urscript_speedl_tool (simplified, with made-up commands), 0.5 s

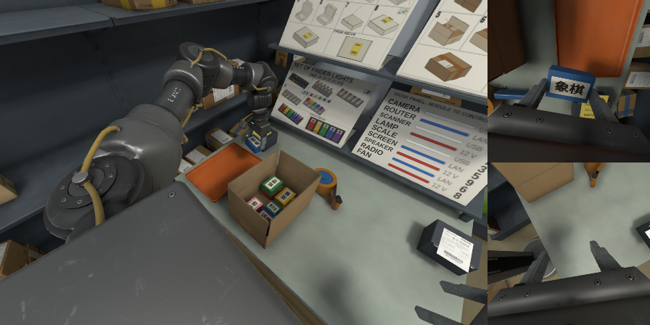R 379 460 68, -25 85 47, 88 0 48, 79. L 54 549 660, 0 100 4, -55 -3 83, 77. Base. Head 49 46. Camera 695, 0 72 69, 100 0 0

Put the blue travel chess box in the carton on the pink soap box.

right: speedl(in_tool([0.000, 0.000, 0.000, 0.00, 0.00, 0.00]), a=5)
right: rq_move(73)
left: speedl(in_tool([0.055, -0.142, -0.185, -0.15, -0.10, 1.26]), a=5)
left: rq_move(101)
set_base([0.000, 0.000, 0.000])
set_head([0.00, 0.00])
